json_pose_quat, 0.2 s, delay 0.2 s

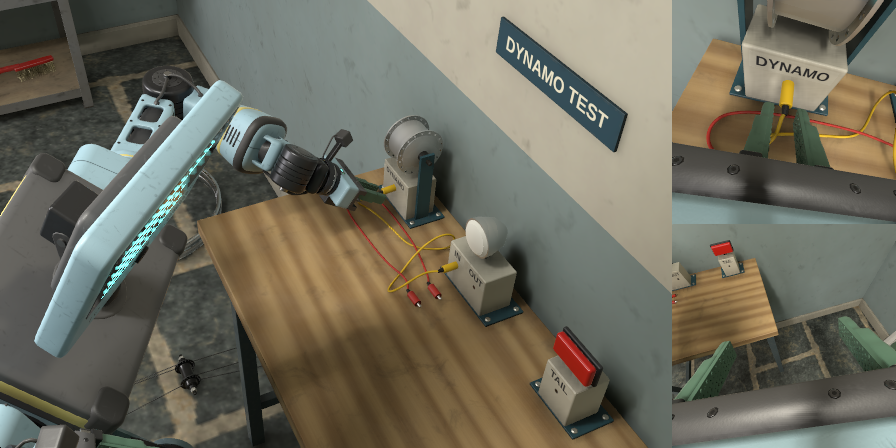R 352 -327 368, 79 24 -56, 37 -92 12, 110. L 508 523 56, 70 42 -57, 51 -86 1, 23. Base. Camera 551 -675 1067, -7 73 -67, 99 10 0
{"right": {"position": [0.352, -0.327, 0.368], "rotation": [0.037, -0.862, -0.192, -0.468], "gripper": 0.110}, "left": {"position": [0.508, 0.523, 0.056], "rotation": [0.121, -0.854, -0.238, -0.446], "gripper": 0.023}, "base": [0.000, 0.000, 0.000]}

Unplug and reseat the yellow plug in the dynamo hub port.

{"left": {"position": [0.516, 0.528, 0.057], "rotation": [0.120, -0.854, -0.237, -0.446]}, "base": [0.000, 0.000, 0.001]}
